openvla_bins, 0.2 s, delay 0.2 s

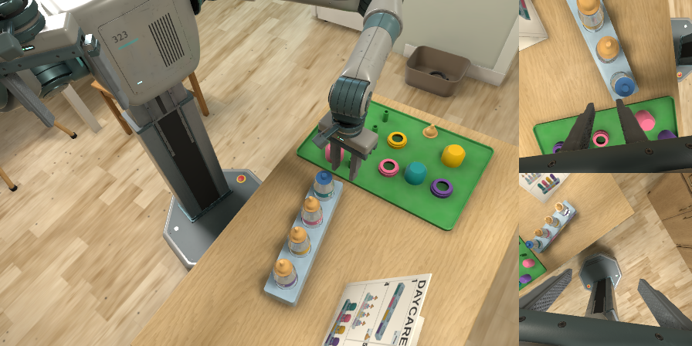R -310 -113 682, 15 55 82, -98 22 3, 128. L 217 -8 976, 14 55 82, -73 -50 46, 42. Base. Camera 998, -14 -55 -82

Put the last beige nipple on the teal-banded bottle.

128 128 128 128 128 128 255 160 111 144 128 128 128 83 128 128 128
